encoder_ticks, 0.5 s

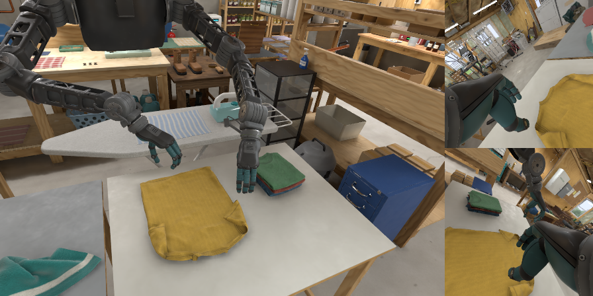R joints 59 31 -80 89 56 -41 11, 576 -9 219, 8 7 -99, 64 77 10, 51, tips 15 14 124, 21 79 125, 4 80 125, -13 80 121. L joints 66 23 -79 42 91 -31 -24, 757 175 203, 12 -8 -99, -83 53 -15, 47, tips 15 -16 124, 21 -78 125, 4 -78 126, -13 -78 122. Torso joints 529. Base. Camera 1238 -170 740, -72 40 -57, 45 89 5
2721,2401,1142,3061,2684,1580,2168,51,15,14,124,21,79,125,4,80,125,-13,80,121,2799,2304,1151,2530,3084,1692,1775,47,15,-16,124,21,-78,125,4,-78,126,-13,-78,122,529,0,0,2048

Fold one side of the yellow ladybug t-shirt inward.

2746,2334,1092,3088,2766,1544,2050,51,15,14,124,21,80,125,4,80,125,-13,80,121,2803,2308,1185,2532,3137,1603,1638,47,15,-16,124,21,-78,125,4,-78,126,-13,-78,122,529,0,0,2048
